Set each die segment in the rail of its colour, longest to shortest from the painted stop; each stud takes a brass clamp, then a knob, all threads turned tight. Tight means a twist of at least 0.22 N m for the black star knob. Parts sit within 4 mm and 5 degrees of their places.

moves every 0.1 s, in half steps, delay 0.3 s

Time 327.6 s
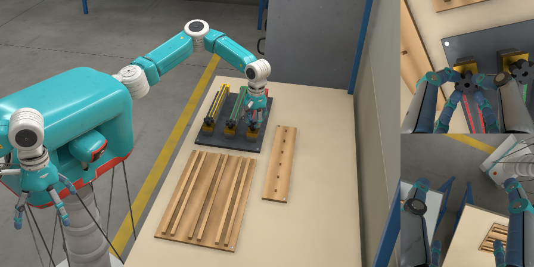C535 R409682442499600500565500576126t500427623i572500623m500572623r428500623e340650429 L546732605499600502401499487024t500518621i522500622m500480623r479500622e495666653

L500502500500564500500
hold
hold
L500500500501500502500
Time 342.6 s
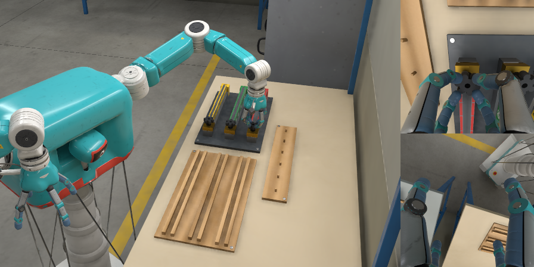C535 R409683442499600500565500576126t500427623i572500623m500572623r428500623e340650429 L546732604500600501406500467027t500519620i518500623m500478621r481500622e495666653

L499500503499602503500
L499500503501564502500
hold
hold
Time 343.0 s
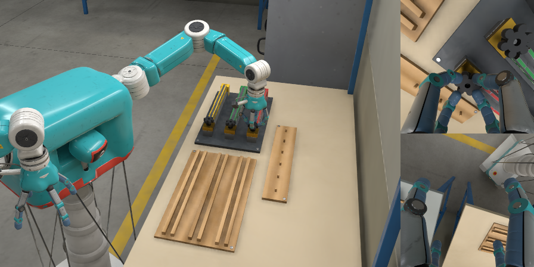C535 R409682442499600500565500576126t500427623i572500623m500572623r428500623e340650429 L546732604499600501411499545028t500519620i518500623m500478621r481500622e495666653

hold
L499498503501496502500t500482490i467500476m500532480r532500477
L499496503501492502500t500492497i483500490m500518492r517500490
L499494503500490500500t500506502i504500499m500499500r497500499
L499492503500488500500t500511503i512500501m500492502r489500501
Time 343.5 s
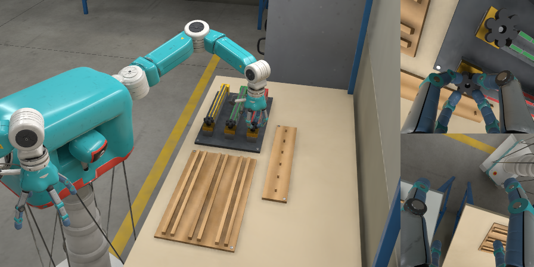C535 R409682442499600500565500576126t500427623i572500623m500572623r428500623e340650429 L546732604499600502416499554028t500519620i518500623m500478621r481500622e495666653

L498492501500478500500t500513503i514500501m500490502r487500501
L500492500500464500500t500508501i511500501m500490501r490500501
L500494500502434499500t500502500i504500500m500496500r496500500
L500496500502406499500m500499500
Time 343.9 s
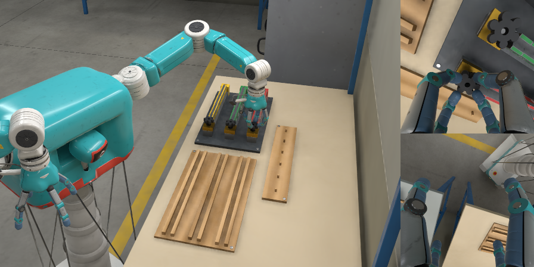C535 R409682442499600500565500576126t500427623i572500623m500572623r428500623e340650429 L546732605499600502411498546038t500526622i524500622m500475622r476500622e494666653

L498498501502396499500m500501500
L498498501501394497500
L498498501501392497500m500501500
L498496501502392499500e499494498
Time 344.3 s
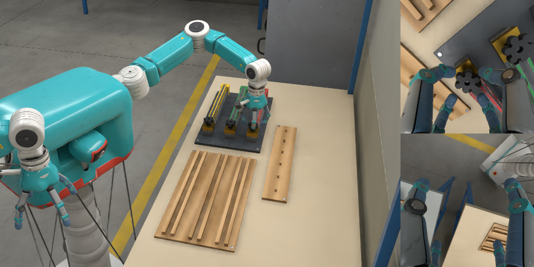C535 R409682442499600500565500576126t500427623i572500623m500572623r428500623e340650429 L546731605499600502400499491049t500530623i531500623m500468623r470500623e495666653

L500496500500392500500
L500496500501394497500
L498500501501392497500
L498498501501392497500
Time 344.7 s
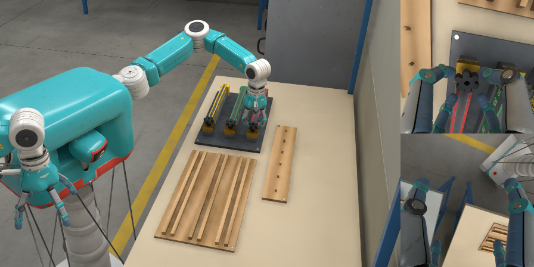C535 R409682442499600500565500576126t500427623i572500623m500572623r428500623e340650429 L546731605499600502438501422048t500530623i531500623m500469623r470500623e495665653

L498496501502394499500
L498498501502394499500
L500498500501392497500
L500498500501392497500
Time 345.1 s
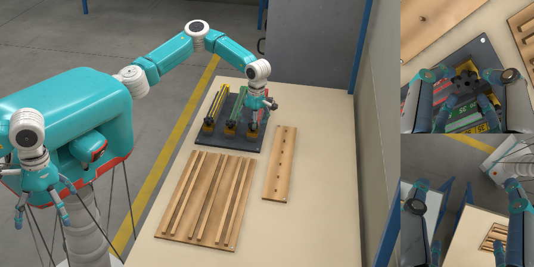C535 R409682442499600500565500576126t500427623i572500623m500572623r428500623e340650429 L546731605499600502515502401048t500530623i531500623m500469623r470500623e495666653

L498498501499394498500
L498498501500394500500
L498496501502392499500
L500496500502392499500e501496497
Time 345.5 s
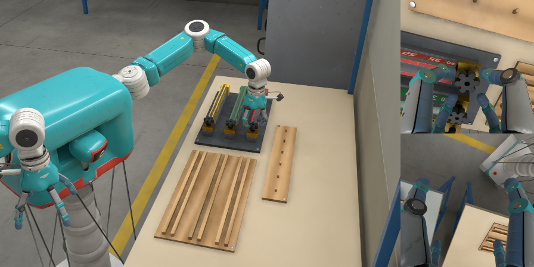C535 R409682442499600500565500576126t500427623i572500623m500572623r428500623e340650429 L546731605499600502582502443048t500530623i531500623m500469623r470500623e494666653

L498498501502392499500
L500498500501392497500
L498498501502394499500
L498498501502394499500
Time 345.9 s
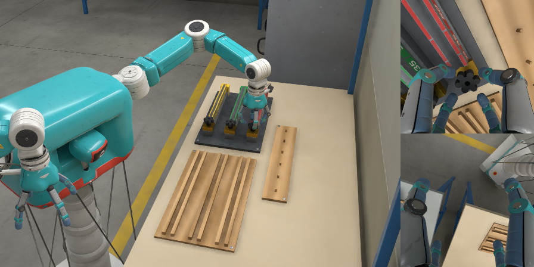C535 R409682442499600500565500576126t500427623i572500623m500572623r428500623e340650429 L546731605499600502598501521048t500530623i531500623m500469623r470500623e495665653

L500498500501392497500
L500498500501392497500
L498496501500392500500
L498498501500398500500
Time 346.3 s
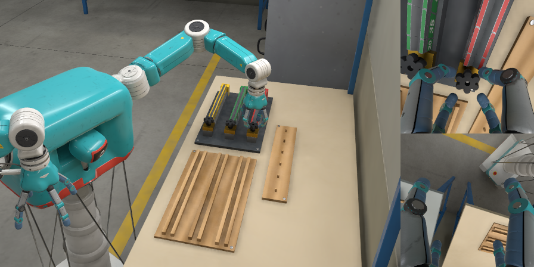C535 R409682442499600500565500576126t500427623i572500623m500572623r428500623e340650429 L546731605499600502551499586048t500530623i531500623m500469623r470500623e495666653

L498502501502422499500
L498506501502452499500
L498506501500478500500
hold
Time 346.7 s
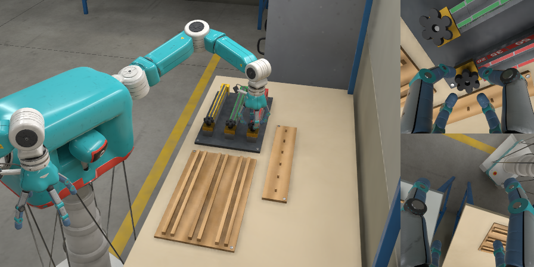C535 R409682442499600500565500576126t500427623i572500623m500572623r428500623e340650429 L546731605499600502477498597048t500530623i531500623m500469623r470500623e495666653

hold
L500496500
Lt500496500i496500500m500504500r503500500
L500498500499502498500t500495500i495500500m500505500r504500500
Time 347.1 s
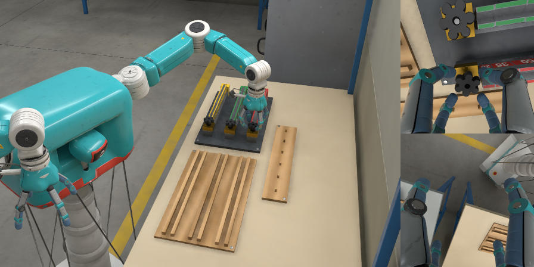C535 R409682442499600500565500576126t500427623i572500623m500572623r428500623e340650429 L546733605499600502462497593048t500530623i531500623m500469623r470500623e495666653

L500498500499506498500r504500500
L499498503500510500500t500495500i495500500m500505500r504500500
L499498503500512500500t500495500i495500500m500505500r504500500
L498498501500520500500i495500500m500505500r504500500
L500500500500536500500t500501500i501500500m500505500r504500500
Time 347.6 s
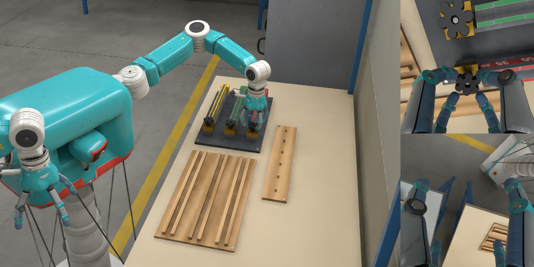C535 R409682442499600500565500576126t500427623i572500623m500572623r428500623e340650429 L546733605499600502466498594037t500525623i526500623m500474623r474500623e495666653

L500500500498564501500t500498499i498500499m500502499r501500500
L500500500498590501500t500487494i482500492m500517492r516500493
L499500503500600500500t500476488i468500482m500530482r529500483
L498500501500602500500t500471482i461500473m500537473r536500474
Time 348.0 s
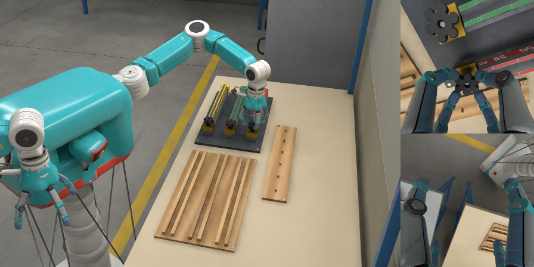C535 R409682442499600500565500576126t500427623i572500623m500572623r428500623e340650429 L546733604499600502496498600034t500524623i525500623m500477624r476500623e495666653

L500500500499602503500t500473483i463500474m500536474r535500476
L500500500499602503500t500474484
L500502500498604501500r535500476
L500502500498604501500
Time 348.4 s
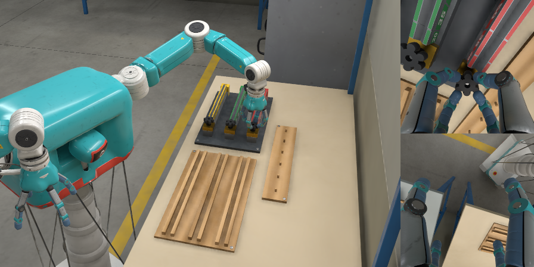C535 R409682442499600500565500576126t500427623i572500623m500572623r428500623e340650429 L546732605499600502566499575026t500519621i521500622m500479622r478500622e495667653

L500502500499602503500
L500502500499602503500
L500502500499602503500
L500502500499602503500
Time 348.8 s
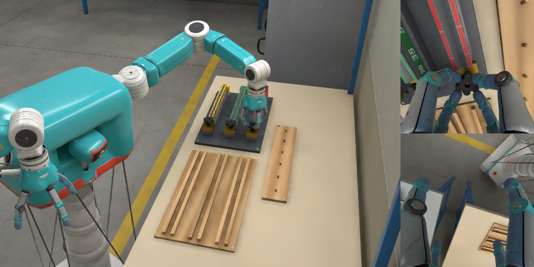C535 R409682442499600500565500576126t500427623i572500623m500572623r428500623e340650429 L546732605500600502600500506026t500519621i521500622m500479622r478500622e495667653

L500502500499604503500
L500502500499604503500
L500502500499602503500
L500502500499602503500e501492494
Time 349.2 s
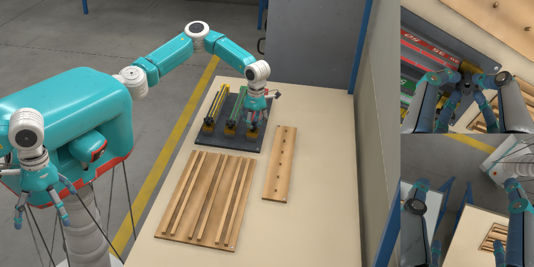C535 R409682442499600500565500576126t500427623i572500623m500572623r428500623e340650429 L546732605500600502575501434026t500519621i521500622m500479622r478500622e495667654

L500502500499602503500
L500500500499604503500
L500500500501604502500
L500500500501602502500
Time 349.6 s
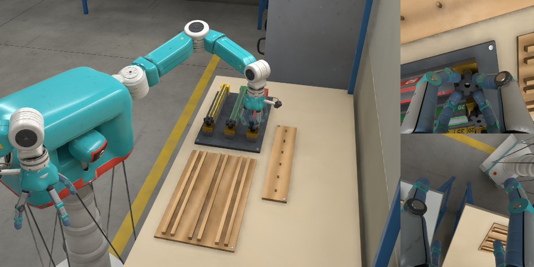C535 R409682442499600500565500576126t500427623i572500623m500572623r428500623e340650429 L546732605500600501507501400026t500519621i521500622m500479622r478500622e494666653

L500500500499602503500
L500500500499602503500
L500500500501592502500
L500500500501578502500
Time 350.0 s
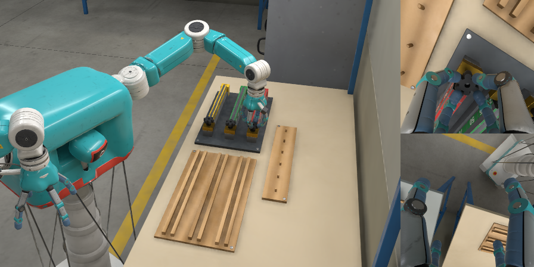C535 R409682442499600500565500576126t500427623i572500623m500572623r428500623e340650429 L546732605499600501435500424026t500519621i521500622m500479622r478500622e494666653

L500500500501560502500
L500500500501544502500
L500500500500526500500
L498500501500510500500
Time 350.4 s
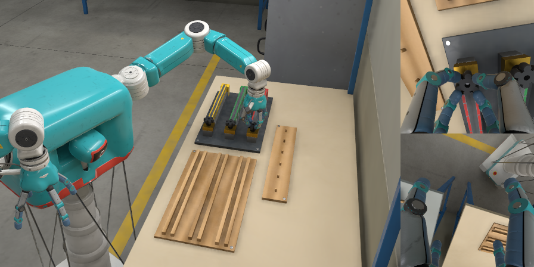C535 R409682442499600500565500576126t500427623i572500623m500572623r428500623e340650429 L546732605499600502404500472026t500519621i521500622m500479622r478500622e495667653

hold
hold
Lt500481489i469500480m500531479r530500480
L498498501t500504501i493500497m500506497r506500497
Lt500533504i528500503m500472503r473500503
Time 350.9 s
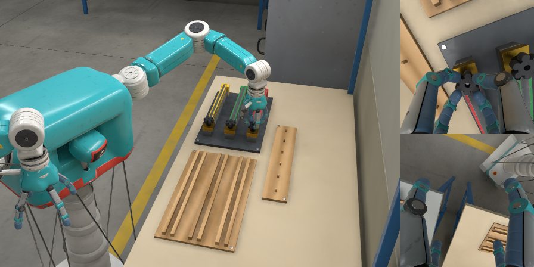C535 R409682442499600500565500576126t500427623i572500623m500572623r428500623e340650429 L546732605499600501402500481026t500519621i521500622m500479622r478500622e495667653

L498496501t500536503i540500501m500459501r460500501
L498496501t500540499i544500499m500455499r456500499
L500488500t500520497i524500497m500476497r476500497
L500474500t500509498i509500498m500491498r492500498
L497458499t500501500i501500500m500499500
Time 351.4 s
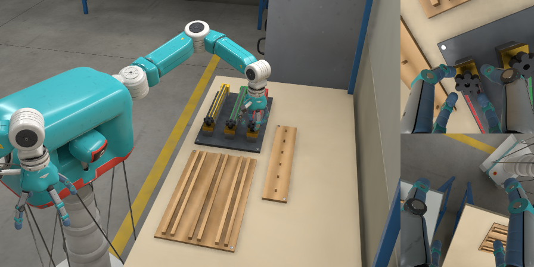C535 R409682442499600500565500576126t500427623i572500623m500572623r428500623e340650429 L546732605499600502402499482082t500549625i547500625m500453626r453500625e495667653

L489444490i499500500m500501500
L475440476
L454456454500496500500
L437474436500494500500
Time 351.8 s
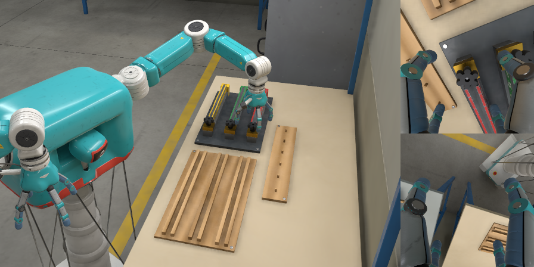C535 R409682442499600500565500576126t500427623i572500623m500572623r428500623e340650429 L546726604499600502402500482111t500562623i563500623m500437623r438500623e494665654

L429482427500490500500
L428486428500486500500
L426488429498486501500
L425488427498486501500e522490467
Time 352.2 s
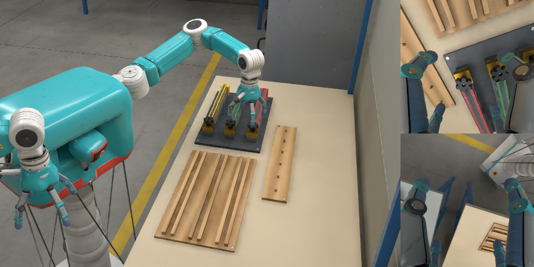C535 R409682442499600500565500576126t500427623i572500623m500572623r428500623e340650429 L535718593500600502402500479110t500562623i561500623m500439623r438500623e495664652

L426486426500484500500
L428486428500484500500
L430488431498484501500
L435488435498484501500
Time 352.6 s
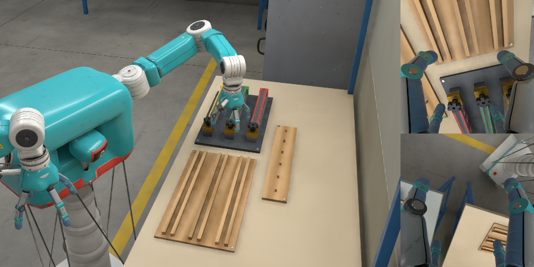C535 R409682442499600500565501576126t500427623i572500623m500572623r428500623e340650429 L518715576500600501405500469110t500562623i561500623m500439623r438500623e500663644

L443490444498486501500
L454490454500486500500e516486454
L466492469500486500500
L478494481500490500500
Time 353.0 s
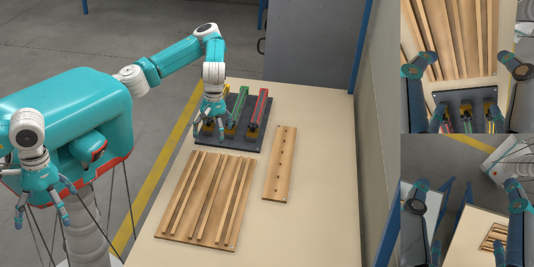C535 R409682442499600500565500576126t500427623i572500623m500572623r428500623e340650429 L504713561500600501409500457110t500562623i561500623m500439623r438500623e506661632

L489496490498494501500
L496498498
hold
hold
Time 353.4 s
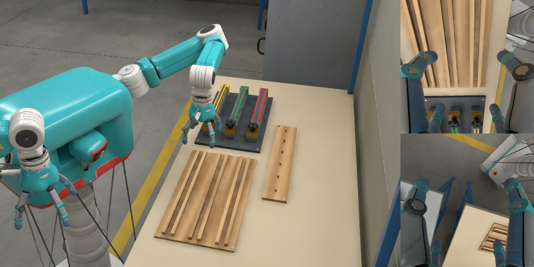C535 R409682442499600500565500576126t500427623i572500623m500572623r428500623e340650429 L497712555500600501414500450110t500562623i561500623m500439623r438500623e508659626

hold
hold
hold
hold
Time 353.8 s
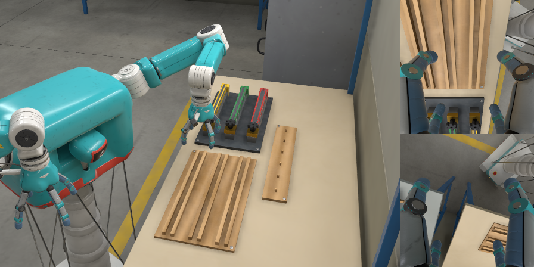C535 R409682442499600500565500576126t500427623i572500623m500572623r428500623e340650429 L497712555499600501414500449110t500562623i561500623m500439623r438500623e508659626

hold
hold
hold
hold
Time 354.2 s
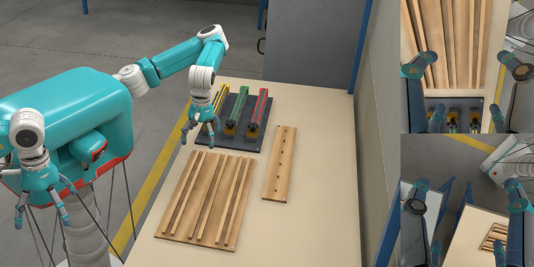C535 R409682442499600500565500576126t500427623i572500623m500572623r428500623e340650429 L497712555499600501414500449110t500562623i561500623m500439623r438500623e508659626

done
